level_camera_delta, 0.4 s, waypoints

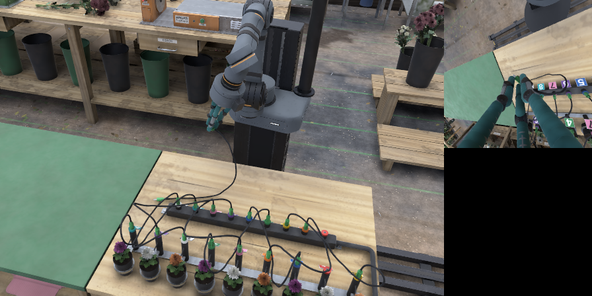R -19 789 1093, -29 94 19, 95 26 19, 15. Base. Camera 1861, 1 63 78, 100 -2 0

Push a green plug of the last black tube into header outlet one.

R598523485489514494485 B500500500
